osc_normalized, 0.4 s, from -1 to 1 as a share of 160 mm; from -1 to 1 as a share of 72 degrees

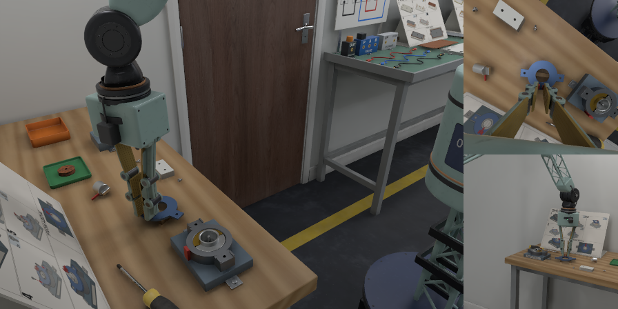R 883 -276 45, 0 1 -100, -46 89 1, 15. Base. Camera 1042 317 487, -47 -74 -49, -84 54 -2

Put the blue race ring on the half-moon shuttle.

[-0.005, 0.035, 0.216, -0.005, 0.001, -0.014, 0.90, 0.000, 0.000, 0.000]
